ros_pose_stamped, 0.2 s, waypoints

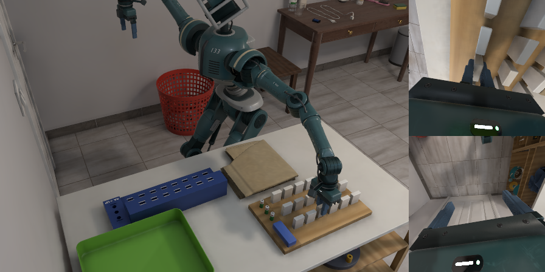R 381 -293 417, 0 0 -100, 0 100 0, 110. L 177 825 56, 1 7 -100, -14 -99 -7, 15. Base. Camera 1084 1367 1141, -45 -65 -61, -82 57 0
right_pose: {position: {x: 0.3812, y: -0.2929, z: 0.4171}, orientation: {x: 0.000, y: 1.000, z: 0.000, w: 0.000}}
right_gripper: {position: 0.1100}
left_pose: {position: {x: 0.1769, y: 0.8250, z: 0.0558}, orientation: {x: -0.997, y: 0.070, z: -0.001, w: 0.034}}
left_gripper: {position: 0.0150}
base: {forward: 0.0000, left: 0.0000, turn_left: 0.000}

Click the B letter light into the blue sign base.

right_pose: {position: {x: 0.3809, y: -0.2937, z: 0.4170}, orientation: {x: 0.000, y: 1.000, z: 0.000, w: 0.000}}
left_pose: {position: {x: 0.1799, y: 0.8195, z: 0.0908}, orientation: {x: -0.997, y: 0.070, z: -0.004, w: 0.033}}
left_gripper: {position: 0.0000}
base: {forward: -0.0003, left: -0.0002, turn_left: -0.001}
